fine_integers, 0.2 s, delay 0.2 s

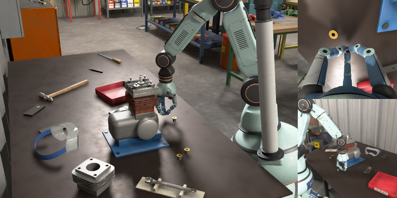R 342 1 31, 0 0 -100, 100 5 0, 7, tips 0 -11 145, 10 5 145, -10 6 145. Base. Camera -63 1305 711, 32 -85 -41, -94 -35 0
34248,104,3146,21677,22732,-18,662,0,-1117,14502,1016,548,14530,-953,593,14500,0,0,0

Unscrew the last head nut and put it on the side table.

34249,104,2546,22361,22060,-18,0,0,183,13802,-584,-452,13430,447,-307,13600,-16,6,0
